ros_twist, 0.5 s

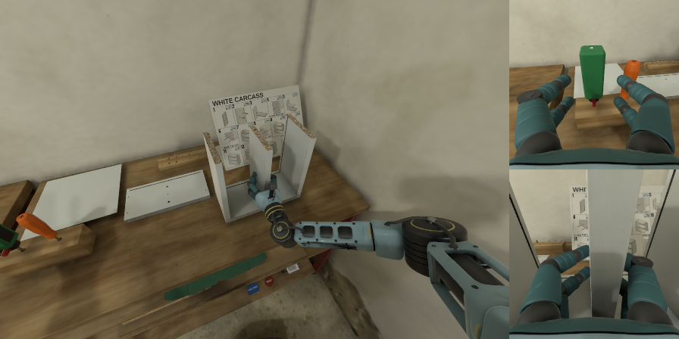R 595 -41 116, 96 27 0, 27 -96 -1, 10, tips 18 -11 129, 19 16 131, -19 16 131, -19 -11 129. L 331 617 182, 96 20 -19, 20 -98 -2, 62, tips 19 39 131, 19 -40 131, -19 -39 131, -19 39 131. Base. Head -3 45. Camera 137 -3 612, 71 -4 -70, -5 -100 0

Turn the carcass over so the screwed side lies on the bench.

right_twist: {linear: {x: 0.000, y: 0.000, z: -0.008}, angular: {x: 0.00, y: 0.00, z: -0.01}}
right_gripper: {position: 0.000}
right_thumb: {thumb_x: 0.000, thumb_y: -0.033, thumb_z: 0.035}
right_index: {index_x: 0.000, index_y: 0.039, index_z: 0.063}
right_middle: {middle_x: 0.000, middle_y: 0.038, middle_z: 0.062}
right_ring: {ring_x: 0.000, ring_y: -0.035, ring_z: 0.059}
left_twist: {linear: {x: 0.000, y: 0.000, z: 0.000}, angular: {x: 0.00, y: 0.00, z: 0.00}}
left_gripper: {position: 0.062}
left_thumb: {thumb_x: 0.000, thumb_y: 0.000, thumb_z: 0.000}
left_index: {index_x: 0.000, index_y: 0.000, index_z: 0.000}
left_middle: {middle_x: 0.000, middle_y: 0.000, middle_z: 0.000}
left_ring: {ring_x: 0.000, ring_y: 0.000, ring_z: 0.000}
cmd_vel: {linear: {x: 0.000, y: 0.000}, angular: {z: 0.000}}
head: {pan: 0.00, tilt: 0.00}
